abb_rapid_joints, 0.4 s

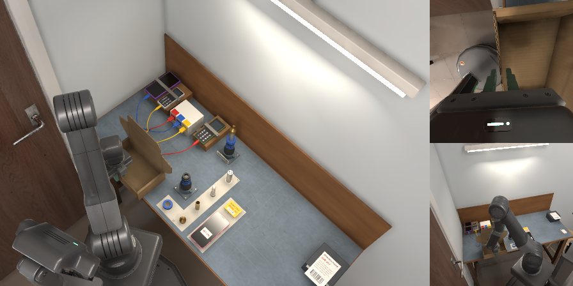R joints -30 40 120 -1 20 154, 363 102 51, 0 -1 -100, 84 -54 0, 21. Torso joints 467. Base. Camera -320 -318 1644, 50 5 -86, 22 -97 7
MoveAbsJ [-30.5,39.7,120.3,-0.6,20.1,153.9], vmax, fine, tool0;
g_MoveTo 20.7;
Set_torso [467.1];
Set_base [0.0,0.0,0.0];

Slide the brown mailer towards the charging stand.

MoveAbsJ [-30.3,39.6,120.4,0.4,19.9,152.8], vmax, fine, tool0;
g_MoveTo 14.7;
Set_base [-0.1,0.1,0.0];
